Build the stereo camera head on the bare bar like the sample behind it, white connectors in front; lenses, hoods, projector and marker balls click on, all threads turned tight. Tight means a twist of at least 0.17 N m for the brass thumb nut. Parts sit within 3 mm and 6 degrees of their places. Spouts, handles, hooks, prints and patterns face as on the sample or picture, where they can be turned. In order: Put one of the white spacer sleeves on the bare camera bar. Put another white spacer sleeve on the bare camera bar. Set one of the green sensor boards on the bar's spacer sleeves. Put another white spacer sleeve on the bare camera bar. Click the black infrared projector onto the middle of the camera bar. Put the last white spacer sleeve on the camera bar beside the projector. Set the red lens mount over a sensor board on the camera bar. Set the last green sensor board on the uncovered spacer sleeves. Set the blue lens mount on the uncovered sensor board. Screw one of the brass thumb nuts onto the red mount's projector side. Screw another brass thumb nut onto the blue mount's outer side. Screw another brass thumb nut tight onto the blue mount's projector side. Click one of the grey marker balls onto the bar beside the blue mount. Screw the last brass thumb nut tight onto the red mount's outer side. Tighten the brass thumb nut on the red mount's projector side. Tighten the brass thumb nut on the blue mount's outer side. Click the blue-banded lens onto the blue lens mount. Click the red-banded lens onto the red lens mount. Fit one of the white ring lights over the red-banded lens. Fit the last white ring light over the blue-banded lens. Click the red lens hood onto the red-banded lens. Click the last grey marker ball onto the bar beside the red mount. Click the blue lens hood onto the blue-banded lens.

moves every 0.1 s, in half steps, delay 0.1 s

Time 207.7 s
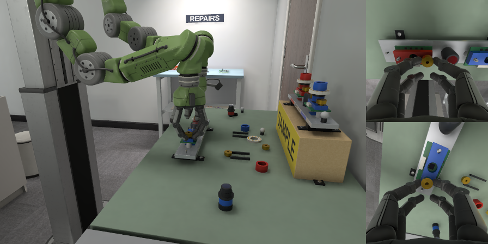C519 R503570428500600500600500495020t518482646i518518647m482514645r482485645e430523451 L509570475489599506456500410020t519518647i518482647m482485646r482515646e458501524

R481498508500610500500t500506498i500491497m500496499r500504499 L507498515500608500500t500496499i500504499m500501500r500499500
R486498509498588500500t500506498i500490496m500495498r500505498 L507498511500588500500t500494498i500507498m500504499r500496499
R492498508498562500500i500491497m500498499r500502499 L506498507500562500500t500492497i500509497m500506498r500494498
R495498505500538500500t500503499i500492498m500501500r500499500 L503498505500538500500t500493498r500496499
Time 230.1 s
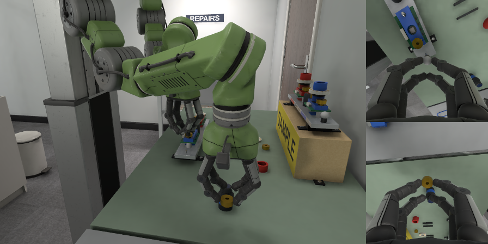C519 R519569348504599513404500528020t518483647i518519646m482514645r482488645e464516395 L498566419502600500577498436014t518515647i518485647m482494644r482507643e476517492

R495498479i500497499m500502500 L497532503t500493497
Rt500505498i500494498m500498499r500502499 L498516502i500510496m500499500r500500499
Rt500507498i500490497m500494498r500506498 Lt500494498r500501500
R497498503498500500500t500507497i500489496m500493497r500507497
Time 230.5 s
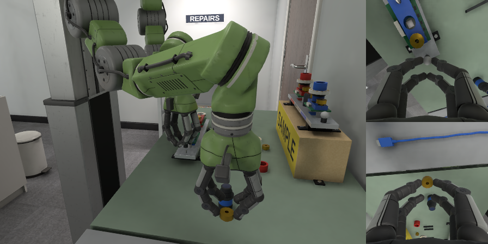C519 R518569344504599512404500528020t518483647i518519646m482516645r482486646e465516394 L497572418502600499577498437014t518515647i518485647m482493644r482507644e476519493

Rt500507497i500488496m500494498r500506498 Lt500492497i500512496m500503499r500498500
Rt500506498i500490497m500498500r500502500 Lt500490496i500513495m500504498r500496498
Ri500491498m500501501r500499501
R501496504t500505499i500492498m500502501r500497501 L499500504t500491497i500512496m500502499r500498499
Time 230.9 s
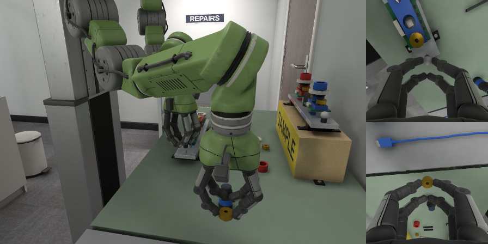C519 R518569344503599512404500528019t518484646i518519646m482509643r482493643e465516394 L497572418502600499577498437014t518515647i518486647m482493643r482507644e476519493

Rt500504499i500494498m500504501r500496501
Rt500503499i500495498m500504501r500496501
Rt500503499i500497499m500505502r500496501
Rt500502499r500496501
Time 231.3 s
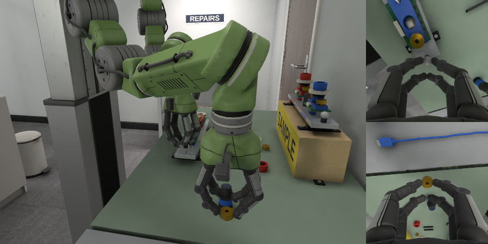C519 R518569344503599512404500528019t518483647i518519646m482512644r482489645e465516394 L497572418502600499577498437014t518515647i518485647m482494643r482507643e476519493

Rr500498501 L500498502t500493497i500511496m500501500r500499500
Rt500503499i500496499m500500499 Li500510496m500499500r500500501
Rt500505498i500494498m500497499r500503499 Lt500494497
Rt500506498i500492498m500496499r500504499 Lt500494498
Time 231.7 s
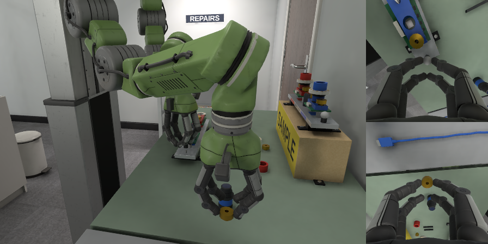C519 R518569344503599512404500528020t518483647i518519646m482515645r482486646e465516394 L498572418502600499577498437014t518515647i518485647m482493644r482508644e476519493

Rt500506498i500491497m500496499r500504498 Lt500493497r500499499
Rt500506498r500503499 Lt500491496i500512495m500503499r500497498
Ri500492498m500499500r500501500
Rt500504499i500494499m500501501r500499501 Lt500490496i500514494m500505498r500496498
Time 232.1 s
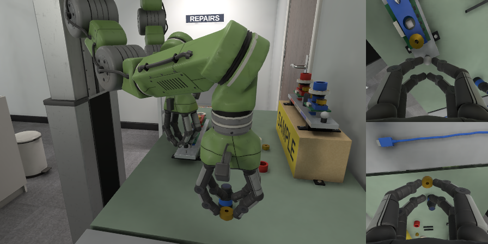C519 R518569344503599512404500528019t518484646i518519646m482511644r482490644e465516394 L498572418502600499577498437014t518515646i518486647m482493643r482507644e476519493

Ri500495499m500503501r500497501 L499500504t500488496i500517493m500507497r500494497
Rt500503500i500495499m500503501r500497501 L497502505i500518493m500507497r500493497
Ri500496499m500503501r500497501 L497506505t500488495
Rt500502499m500503501r500497501 L498512502i500516494m500505498r500494498
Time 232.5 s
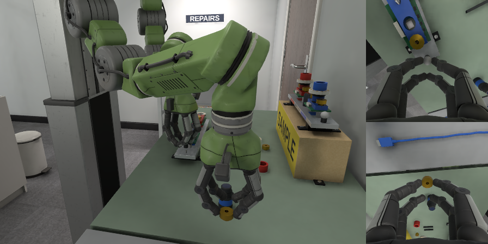C519 R518569344503599512404500528020t518483647i518519647m482513645r482488645e465516394 L498572419502600499577498437013t518515647i518486647m482494643r482506643e476519493

Ri500497499 L500514502t500490496i500514494m500504498r500496498
Rm500502500 L498514502t500491497i500513495m500502499r500497499
Ri500498499r500499500 L498510502t500492497r500498499
Rr500499500 L498504502i500512496m500501500
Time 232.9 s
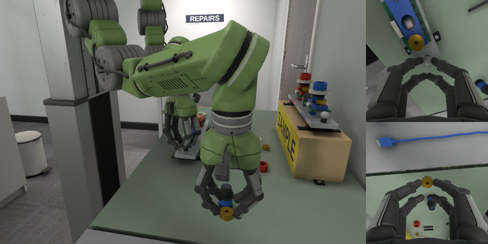C519 R518569344503599512404500528020t518483647i518519647m482516646r482486646e465516394 L497575419502600499577498437014t518515647i518486647m482494643r482506643e476520494

Rt500503499i500495498m500499499r500501499 L498500502t500492497i500511496r500499500
Rt500504499i500493498m500497499r500503499 Lm500501500
Rt500506498i500491497m500495498r500505498 Lt500493497m500501500r500500499
Rt500507497i500490496m500494498r500506498 L498500502t500496499i500505498r500500499
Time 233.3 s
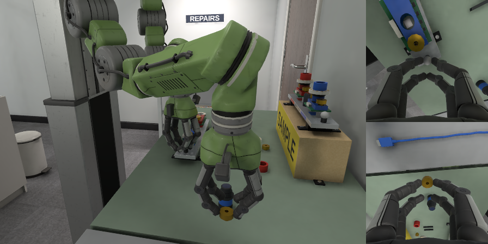C519 R518569344503599512404500528020t518483647i518519646m482515645r482487645e465516394 L497576419502600499577498437014t518515647i518485647m482493644r482507644e476520494

Rt500507498i500491497m500496499r500504499 L498502502t500499500i500501500m500500499
Rt500505498i500492498m500499500r500501500 L498502502t500501500i500499500m500499500r500501500
Ri500493498m500501501r500499501 Lt500501500i500498500m500498500
Rt500504499i500494499m500503502r500497502 Lt500502500i500498500m500497501r500502501
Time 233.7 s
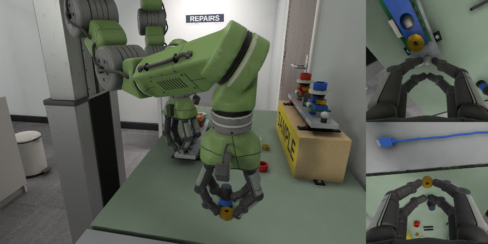C519 R518569344503599512404500528019t518484647i518519646m482511644r482491644e465516394 L497576419502600499577498437017t518517647i518484647m482492644r482508643e476520494

Rt500503499i500495498m500504501r500496501 L498496502t500503500i500497500m500496501r500503501
Ri500496499m500504501r500496501 L498486502t500504499i500496499m500496500r500504500
Rt500502499i500497499 L498476502t500502500i500497500m500495501r500506501
Rm500502501r500498501 L498476502t500494500i500506500m500500503r500500503
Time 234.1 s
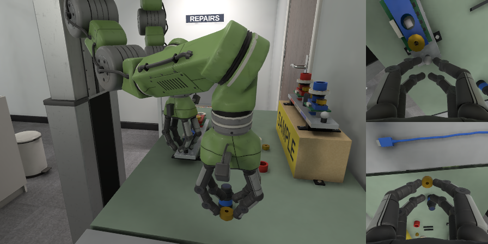C519 R518569344503599512404500528020t518483647i518519647m482515645r482487645e465516394 L497574419502600499577498437024t518521647i518481647m482488644r482511644e476519494

Rt500503499i500496499r500499500 L498482502t500495500i500506500m500500503r500501503
Rt500505498i500494498m500498499r500502499 L498488502t500494499i500506499m500502501r500498501
Rt500505499 L498494502t500494500i500506500m500506500r500495500
Ri500493498m500497499 L500498500t500495500i500506500
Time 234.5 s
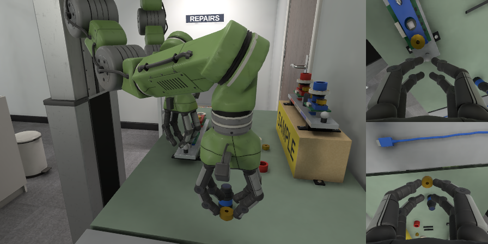C519 R518569344503599512404500528020t518483647i518519647m482515645r482487645e465516394 L497571419502600499577498437012t518514647i518486647m482488647r482512647e476519493

Rt500505498i500492497m500497499r500503499 L500500500500500502500t500495500i500505500m500506500r500495500
Rt500505498i500493498m500499500r500501500 Lt500495500i500506500m500505500r500495500
Rt500504499i500494499m500501501r500499501 L500500502500500502500t500495500i500505500r500496500
Rt500503499i500496499m500502501r500498501 Lt500499500i500502499m500503499r500497499
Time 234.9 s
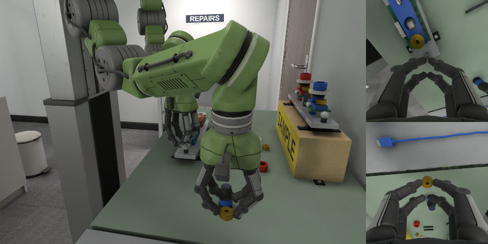C519 R518569344503599512404500528019t518484647i518519646m482512645r482489644e465516394 L498571419501600499577499437000t518508647i518492647m482493647r482508647e476519493

Rm500503501r500497501 L498500502500500502500t500490496i500515493m500516493r500484493
Rt500502500i500496499 L498504502t500479488i500530481m500531480r500469481
Rt500502499i500497499 L499508504t500476485i500534477m500535475r500465476
Rm500502500r500498500 L499512504t500483490i500524485m500526484r500474484
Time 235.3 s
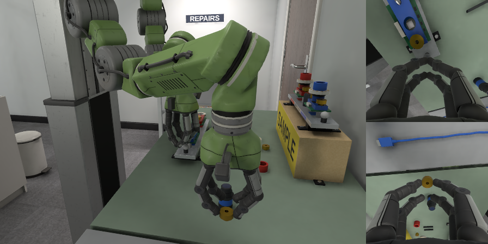C519 R518569344503599512404500528020t518483647i518519647m482515646r482487646e465516394 L498572419500600500577500437000t518505646i518495646m482495647r482505647e476519492

L497512505t500491495i500515492m500515491r500484491
Ri500498499 L497516507t500499498i500504498m500505497r500495497
Rt500504499i500494498m500497499r500503499 L498520509t500499499i500502500m500504498r500496498
Rt500507498i500490497m500494498r500506498 L500522508t500493497i500509497m500512494r500488494
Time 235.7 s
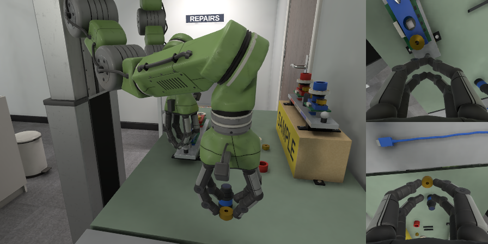C519 R518569344504599512404500528020t518483647i518519647m482517646r482485646e465515394 L498573419500600499578499437000t518507646i518496644m482494647r482506646e476519493

Rt500508497i500488496m500492497r500508497 L500524508t500494498i500505499m500510496r500491496
Rt500507498i500490497m500495499r500505499 L500526508
Rt500505498i500492497m500500501r500500501 Lt500493498i500506499m500510496
Rt500504499i500494499m500503502r500497502 Lm500511496r500491496
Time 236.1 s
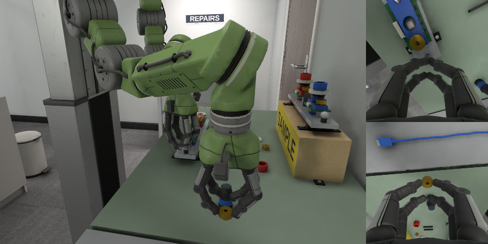C519 R518569344504599512404500528019t518484647i518519646m482510643r482492643e465516394 L498573419501600499578499437000t518508646i518496643m482494647r482506646e476519493

Rt500503499i500495499m500504502r500496502
Ri500496499m500504501r500496501 Lr500490496
Rt500502500i500497499m500504501r500496501
Rt500502499 L498528511
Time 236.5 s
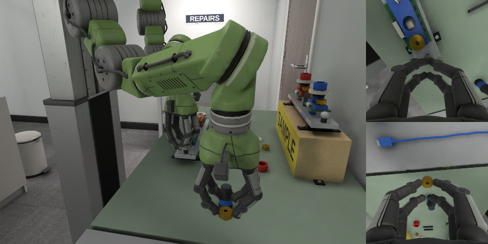C519 R518569344504599512404500528020t518484647i518519647m482514646r482488646e465516394 L498573419501600499578499437000t518508646i518496644m482495647r482506647e476519493

Rm500502500
Ri500497499
Rm500501500r500499500
hold
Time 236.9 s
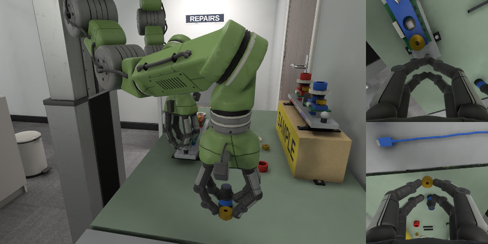C519 R518569344504599512404500528020t518483647i518519647m482516646r482486646e465516394 L498573419502600499578498437000t518508646i518496643m482495647r482506647e476519493

Ri500496499m500499500r500501500
Rt500504499i500494498m500498499r500502499 L498526509
L500520508
L499512506
Rt500503499i500495498 L499506504
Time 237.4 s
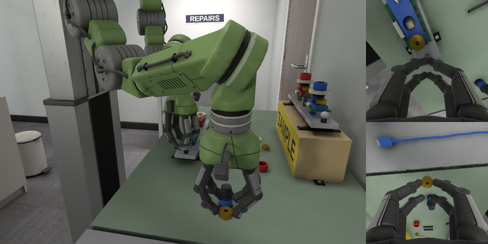C519 R518569344504599512404500528020t518483647i518519647m482515645r482487645e465516394 L498573419501600500577499437000t518507646i518496644m482495647r482506647e476519493

L500502502t500494498i500506499m500509496r500491496
Ri500496499m500501501r500499501 L500496502t500500499i500499501m500501498r500498498
L500488502t500504500i500494501m500495499r500504499
Rm500500501r500501500 L500478502t500511500i500487501m500487499r500511500
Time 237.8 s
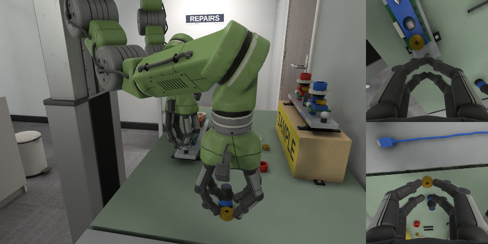C519 R518569344503599512404500528020t518483647i518519647m482516646r482486646e465516394 L498572419500600500577500437000t518509646i518494646m482493646r482508646e476519492

Rr500500499 L510466506500490500500t500515500i500483501m500483500r500516500
Ri500496499m500500499 L525454511500476500500t500514501i500484501m500484501r500516501
Rt500502499m500501500r500499500 L552458519498458500500t500509500
Ri500497499r500498501 L580478527497436503500t500504500m500495500r500505500
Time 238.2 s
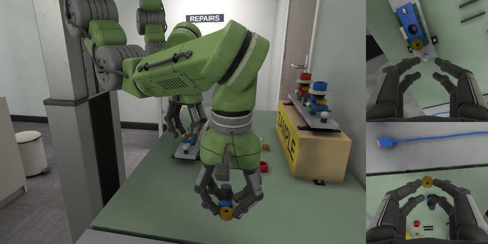C519 R518569344504599512404500528020t518483647i518519647m482516646r482487645e465516394 L504564421500600499587500451033t518525647i518476647m482476647r482524647e478517492

Rt500503499i500495499m500499500r500500501 L600494535495418503500e521500501
Rt500505499i500493498m500497499r500503500 L611498536496410501500e525500500
Rr500504499e500494500 L613500538496408499500
Ri500494498r500502499 L611500538495408497500
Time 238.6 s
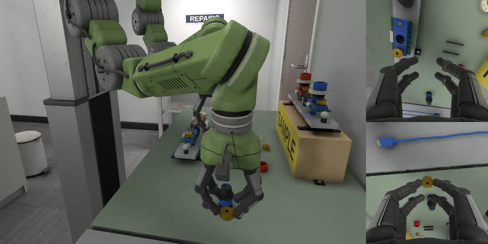C519 R518569344503599512404500528019t518484647i518519647m482514645r482487646e465515394 L524563427499600496600501504036t518526647i518474647m482474647r482526646e481517492

Rt500503499i500495498m500501500r500499500 L611498536495408495500
Ri500496499 L613500536497408495500
Rt500502499m500502501r500497501 L611512536497408495500
Ri500497499m500502501 L611532536497410495500
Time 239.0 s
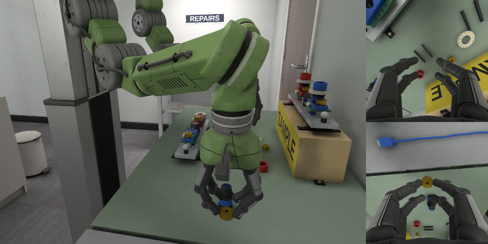C519 R518569344504599512404500528020t518483647i518519647m482515645r482487646e465515394 L551564435506600494569500572036t518526647i518474647m482474647r482526646e492518489

L604552534497416495500
Ri500497499m500502500 L589568531499426494500
Rr500499500 L565564522499446494500
L536544512499468496500
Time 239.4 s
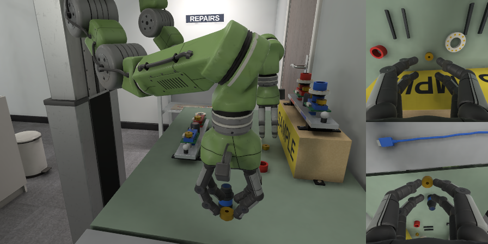C519 R518569344503599512404500528020t518483647i518519647m482517646r482486646e465515394 L571577441510599498522500598036t518526647i518474647m482474647r482526646e501519487

L513520505499486496500
Rt500503499i500496499m500499500r500501500
Ri500495499m500498500r500502500 L496500501
Rm500497499r500502499 L498500500
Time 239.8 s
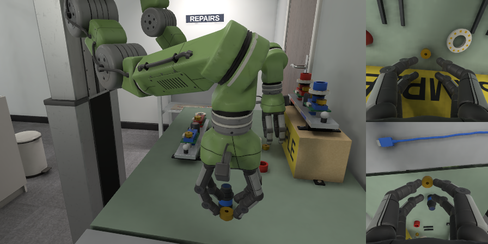C519 R518569344504599512404500528020t518483647i518519647m482516646r482486646e465515394 L573580442512599498516500599036t518526647i518474647m482474647r482526646e501519487

Rm500498500
Ri500496499m500501500r500499500
Ri500497499
Rt500502499
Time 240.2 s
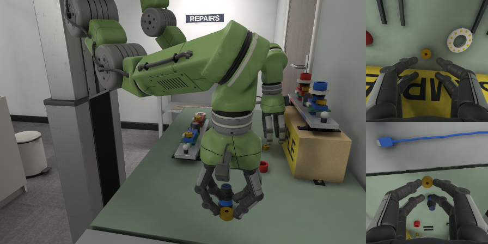C519 R518569344503599512404500528020t518483647i518519647m482516646r482486646e465515394 L573580442512599498516500599036t518526647i518474647m482474647r482526646e501519487

hold
Ri500497499r500499500
Rt500503499i500495498m500499500r500501500
Rt500505499i500493498m500497499r500503499
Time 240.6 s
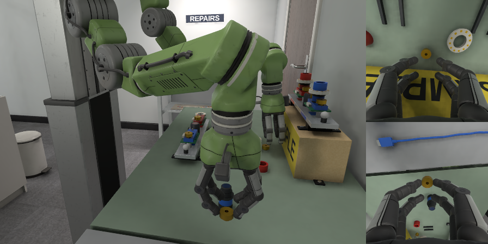C519 R518569344504599512404500528020t518483647i518519647m482516646r482486646e465515394 L573580442512599498516500599036t518526647i518474647m482474647r482526646e501519487

Ri500492498m500496499r500504499 L497502503
Rt500505498i500493498 L494506501
Rt500504498i500495498m500499500r500501500 L494516499
Rt500503499i500496499m500502501r500498501 L494524499
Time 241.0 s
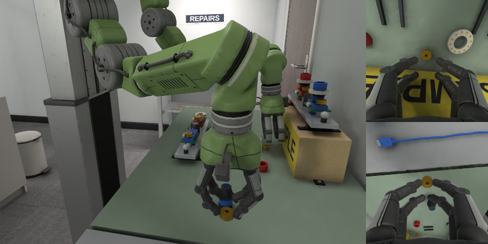C519 R518569344503599512404500528019t518483647i518519647m482513645r482489645e465515394 L572582441512599498516500599036t518526647i518474647m482474647r482526646e501519487

Rr500497501 L494526501t500495500i500506500m500505500r500495500
Ri500497499m500503501 L495520503
Rt500502499r500498500 L497512503t500495500i500506500m500505500r500495500
Rm500502500 L498504502t500495500i500506500m500505500r500495500
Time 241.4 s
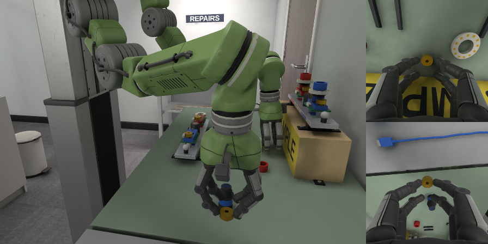C519 R518569344503599512404500528020t518483647i518519647m482515646r482487646e465515394 L571586441512599498516500599027t518522647i518479647m482478647r482522646e501520487

Ri500497499r500498500 Lt500495500m500505500r500495500
Rr500499500 Lt500497499i500506498m500505499r500495499
Rt500505498i500494498m500497499r500503499 Lt500492497i500513495m500511496r500489496
Rt500507498i500491497m500494498r500506498 Lt500488495i500520491m500517493r500484493
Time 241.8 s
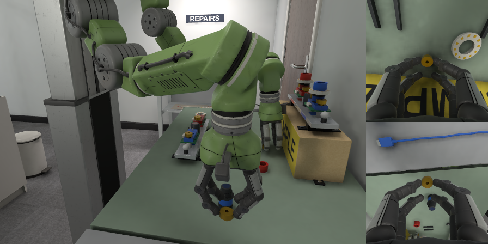C519 R518569344503599512404500528020t518483647i518519647m482517646r482485646e465515394 L571586441512599498516500599021t518519647i518482647m482484646r482516646e501520487

Rt500507498i500490497m500493498r500507498 Lt500487495r500486494
Lt500486495i500519493r500491497
Rt500505498i500492497m500499500r500501500 Lt500487495i500517493m500505498r500495498
R499498504t500503499i500494498m500503501r500497501 L498496502t500489496i500516495m500503499r500496499
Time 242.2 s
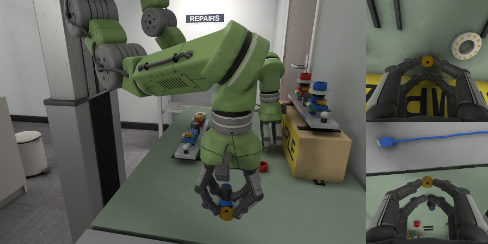C519 R518569344503599512404500528019t518484647i518519647m482510644r482492644e465515394 L571586441512599498516500599018t518517646i518483646m482494642r482506642e501520487

R499498506i500495499m500505502r500495502 L498492502t500490497i500514495m500502500r500498500
R500498510t500503499i500496499 L498478502t500491497i500513496m500501500r500500501
R502498518t500502499i500497499m500504501r500497501 L498458502t500493497i500511496m500499500r500501500
R503498524r500498500 L498436502t500494498i500509497m500497501r500503501
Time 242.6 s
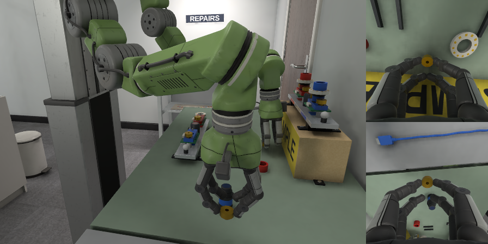C519 R519569346503599512404500528020t518483647i518519647m482515646r482487646e464515395 L571582441512599498516500599019t518518646i518483647m482493643r482507643e500520487

R504498526i500497499r500498500 L498420502t500496499i500507498m500495502r500505502
R503498522r500499500 L498410502
R502498516t500505499i500494498m500497499r500503499 L498408502
R500498508t500506498i500491497m500495498r500505498 L500416500i500506498r500501500
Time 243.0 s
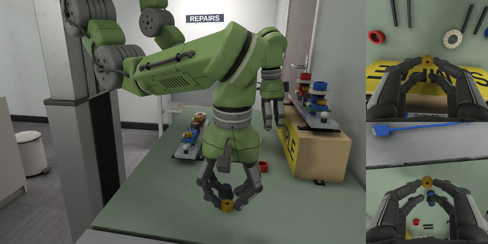C519 R520569350503599512404500528020t518483647i518519647m482516646r482486646e464515397 L571566441513599497516500599020t518519647i518483647m482489645r482511645e501518487

Rt500506498m500495498 L500428500m500499500r500501500
Ri500492498m500498500r500502500 L500450500
Rt500504499i500494499m500501501r500499501 L498476502
Rt500503499i500495499m500503501r500497501 Lt500495498
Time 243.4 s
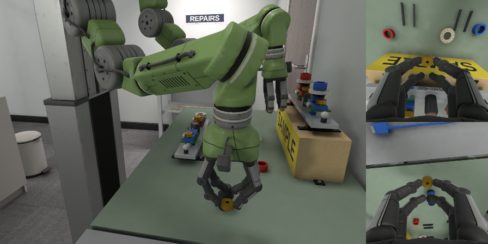C519 R520569350503599512404500528019t518484647i518519647m482512645r482490644e463516397 L571553441512599498516500599020t518519647i518483647m482488645r482512645e503513485

Ri500496499m500503501r500497501 Lt500494498i500507498m500501500r500499500
Rt500502499m500503501r500497501 Lr500499499
Ri500497499r500497501 Lt500494498i500509497m500503499r500498499 B497501500
Lm500502499 B487504500
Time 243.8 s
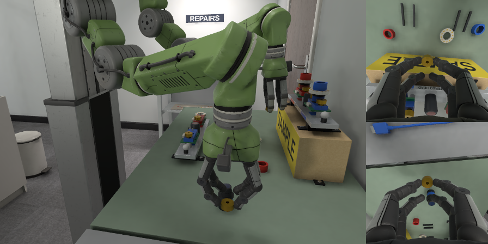C519 R520569350503599512404500528020t518483647i518519647m482515646r482487645e463516397 L571553441512599498516500599019t518518647i518483647m482488645r482512645e503513485

Rm500502500 Lm500501500 B472508500
Rm500501500 Li500508497 B458512499
Rt500503499i500495498m500499499r500501499 Lm500499500 B448515499
Rt500504499i500494498m500497499r500503499 Lt500495498r500501500 B443516499
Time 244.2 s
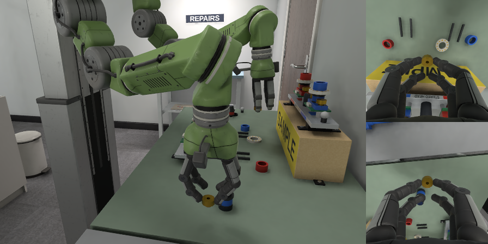C519 R508570356503599512404500528020t518483647i518519647m482517646r482485646e453516403 L560554447512599498516500599019t518518647i518483647m482490645r482511644e493513491

Rt500505499i500493498m500496499r500504499 Li500507498m500499500 B443516500
Rt500506498i500492497m500496499r500504499 B448515500
Rt500505498m500498499 Lt500493498i500510497m500502500r500498500 B457513499
Rt500504498i500494498m500501500r500499500 Lt500492498i500512496m500504499r500496499 B468509499
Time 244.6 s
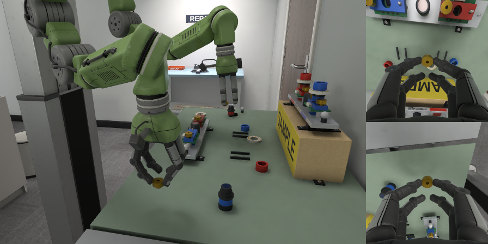C519 R483569370504599511404501528019t518484647i518518646m482512645r482490645e428516417 L535552461513599498516500599019t518518646i518483647m482489644r482511644e468513505

Rt500503499i500496499m500502501r500498501 B483505500
Ri500497499m500503501r500497501 Li500511496m500501499r500499499
Ri500496499 Lt500495498i500508498m500497501r500502501
Lt500496498i500506498m500495501r500505501
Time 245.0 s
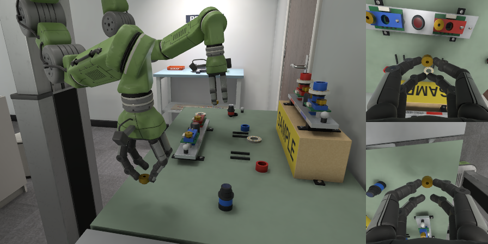C519 R480569372504599511404500528020t518483647i518519647m482515645r482487645e424516419 L532553463512599498516500599019t518518647i518483647m482491644r482509643e464513507

Ri500496499 Lt500497499i500505499m500495502r500505502
Li500504499m500496502r500505502
Ri500495499 Lt500495498i500507497m500500501r500500501
Li500508497m500502499r500498499
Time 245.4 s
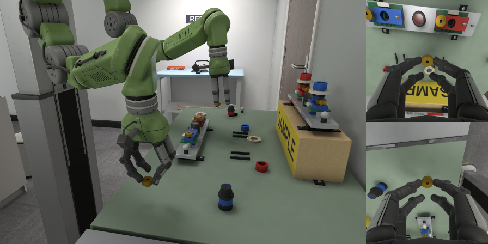C519 R480569372504599512404500529020t518483647i518519647m482515645r482487645e424516419 L532553463512599498516500599020t518518647i518482647m482487646r482514646e464513507

Lm500501499r500498499
Li500507498
Lt500494498i500509497m500502499r500498499
R499492504500498500500t500503499i500496498 L499498502500498500500t500493497i500511496m500504498r500496498
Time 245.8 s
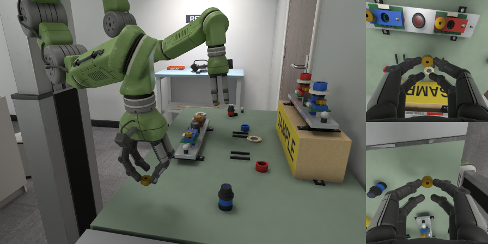C519 R480569372504599512404500529020t518483647i518519647m482515645r482487645e424516419 L532553463512599498516500599019t518518646i518483647m482488645r482512645e464513507

R498480511500492500500 L495498505500494500500t500492497
R505470530500478500500 L491498512500484500500i500512496m500503499r500497499
R513468555500456500500i500495499 L487498522500468500500t500491497i500514495m500503499r500497499
R522474577500434500500t500504499i500494499m500498500r500501500 L483498531500450498500
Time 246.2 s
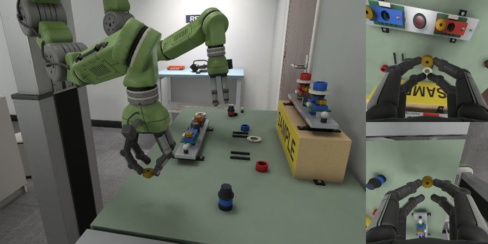C519 R482564377501599512401500511020t518483647i518519646m482515645r482487645e424513421 L531553465512599500504500600018t518518646i518483647m482492643r482508643e463514508

R528486594500420502500r500502499 L480498538500434498500
R530496604500412502500i500494498 L477498542500424500500t500492498i500512496r500499500
R531500608502408500500i500495498m500501500r500499500 L475498545502418501500t500493498i500511496m500500501r500501501
R531500608502406500500t500503499i500496499 L474504545502418501500i500510497m500499501
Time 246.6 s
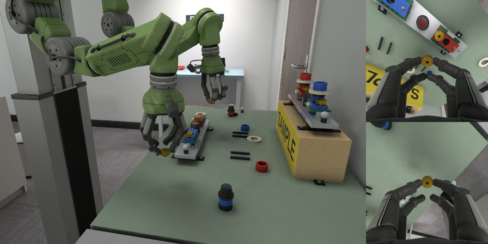C519 R487563395494599510409499458019t518483647i518519647m482514645r482488645e424511425 L527553472512599505459500591019t518518646i518483647m482493643r482507643e460516510

R531498608502406500500i500497499m500502500r500498501 L475510545502418500500t500494498i500508497m500497501r500503501
R531498608502408500500t500502499m500502500r500498501 L475520545502418500500t500496498i500507498m500496501r500504501
R531498608500408500500i500497499e511496510 L475526545500418500500t500497499i500506499m500495502r500505502e484502518
R531498608500408500500e511502512 L475532545500420502500i500505498e482500521
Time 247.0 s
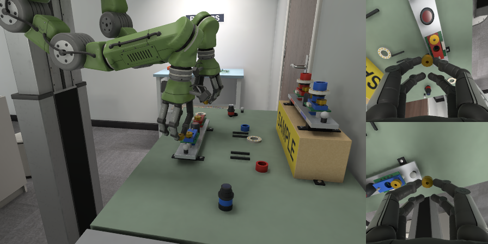C519 R495563421488599503465498406020t518483647i518519647m482516646r482486646e426508430 L521557483505599512410499544020t518518646i518483647m482489645r482511645e456518515

R531498608502408500500t500503499i500496499m500499500r500501500 L475532545502420501500t500494498i500509497m500501500r500499500
R529502600502414501500t500505498i500494498m500497499r500503499 L477532540502428501500
R526502586502426500500i500493498m500496499r500504499e528480522 L481530533500440500500i500508497m500502499r500498499
R517508564502446500500r500502499 L487524524500458500500
